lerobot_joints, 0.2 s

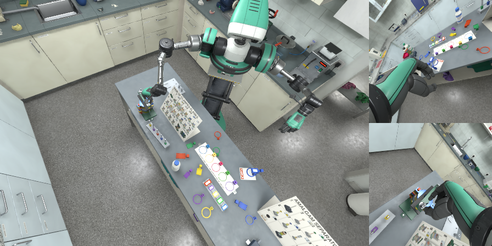R joints 98 59 -99 77 65 -109 125, 493 -487 221, 0 1 -100, -36 -93 -1, 10, tips 15 29 124, 15 66 125, 6 44 74, -10 40 66, -21 39 59. L joints 30 72 -1 103 84 -83 -7, 468 402 321, 0 0 -100, -92 39 0, 18, tips 15 -31 124, 23 -64 125, 6 -63 125, -10 -40 66, -22 -39 59. Torso joints 338. Base. Camera 1100 -162 1214, -46 -3 -88, -27 96 10
{"right_j1.pos": 97.7, "right_j2.pos": 59.3, "right_j3.pos": -99.3, "right_j4.pos": 77.2, "right_j5.pos": 64.5, "right_j6.pos": -108.7, "right_j7.pos": 124.8, "right_grip.pos": 11, "right_thumb_x.pos": 15.3, "right_thumb_y.pos": 29.5, "right_thumb_z.pos": 124.3, "right_index_x.pos": 14.8, "right_index_y.pos": 65.7, "right_index_z.pos": 125.4, "right_middle_x.pos": 6.2, "right_middle_y.pos": 43.6, "right_middle_z.pos": 73.7, "right_ring_x.pos": -9.7, "right_ring_y.pos": 40.2, "right_ring_z.pos": 65.7, "right_little_x.pos": -21.2, "right_little_y.pos": 38.8, "right_little_z.pos": 59.1, "left_j1.pos": 30.1, "left_j2.pos": 71.9, "left_j3.pos": -1.3, "left_j4.pos": 102.6, "left_j5.pos": 83.7, "left_j6.pos": -83.0, "left_j7.pos": -7.5, "left_grip.pos": 19, "left_thumb_x.pos": 15.1, "left_thumb_y.pos": -30.6, "left_thumb_z.pos": 124.1, "left_index_x.pos": 23.3, "left_index_y.pos": -63.7, "left_index_z.pos": 125.5, "left_middle_x.pos": 6.4, "left_middle_y.pos": -63.3, "left_middle_z.pos": 125.2, "left_ring_x.pos": -9.7, "left_ring_y.pos": -40.2, "left_ring_z.pos": 66.1, "left_little_x.pos": -21.5, "left_little_y.pos": -38.9, "left_little_z.pos": 59.3, "t1.pos": 338.5, "forward.pos": 0.0, "left.pos": 0.0, "turn_left.pos": 0.0}

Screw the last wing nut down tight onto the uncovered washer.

{"right_j1.pos": 100.2, "right_j2.pos": 66.9, "right_j3.pos": -101.7, "right_j4.pos": 89.3, "right_j5.pos": 58.8, "right_j6.pos": -99.1, "right_j7.pos": 110.0, "right_grip.pos": 7, "right_thumb_x.pos": 15.2, "right_thumb_y.pos": 33.1, "right_thumb_z.pos": 123.8, "right_index_x.pos": 15.1, "right_index_y.pos": 61.7, "right_index_z.pos": 125.0, "right_middle_x.pos": 6.1, "right_middle_y.pos": 43.6, "right_middle_z.pos": 73.9, "right_ring_x.pos": -9.8, "right_ring_y.pos": 40.7, "right_ring_z.pos": 65.6, "right_little_x.pos": -21.0, "right_little_y.pos": 39.5, "right_little_z.pos": 59.3, "left_j1.pos": 29.4, "left_j2.pos": 71.9, "left_j3.pos": -1.0, "left_j4.pos": 102.8, "left_j5.pos": 83.7, "left_j6.pos": -82.7, "left_j7.pos": -7.5, "left_grip.pos": 19, "left_thumb_x.pos": 15.1, "left_thumb_y.pos": -29.9, "left_thumb_z.pos": 124.2, "left_index_x.pos": 23.7, "left_index_y.pos": -64.0, "left_index_z.pos": 125.5, "left_middle_x.pos": 6.4, "left_middle_y.pos": -63.3, "left_middle_z.pos": 125.2, "left_ring_x.pos": -9.8, "left_ring_y.pos": -40.3, "left_ring_z.pos": 65.9, "left_little_x.pos": -21.1, "left_little_y.pos": -39.2, "left_little_z.pos": 59.4, "t1.pos": 340.5, "forward.pos": 0.1, "left.pos": -0.1, "turn_left.pos": 0.0}
